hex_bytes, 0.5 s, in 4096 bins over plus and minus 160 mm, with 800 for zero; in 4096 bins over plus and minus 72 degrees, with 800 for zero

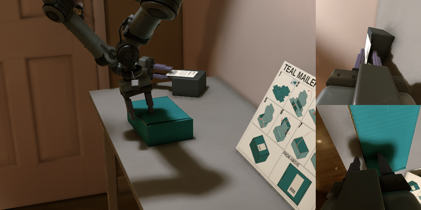R -75 624 1577, 16 98 6, 94 -17 31, 55. L 22 631 2015, 94 9 -32, -9 100 2, 24. Base. Camera 706, -1 36 93, 100 4 0

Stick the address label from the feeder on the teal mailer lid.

8008008008008008006BC8007FF81080280080DD20800800800
